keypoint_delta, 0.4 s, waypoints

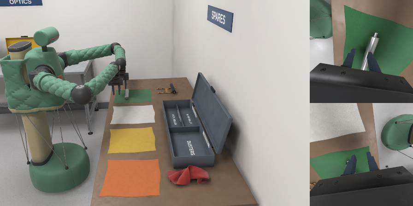R -311 799 1934, 0 100 0, -100 0 -6, 32. L -284 820 2109, 0 100 0, 100 0 5, 37. Base. Camera 1686, -1 42 91, 100 2 0

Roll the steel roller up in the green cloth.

R494530547499500500499500501 L464510535495501500504500501 B500500500
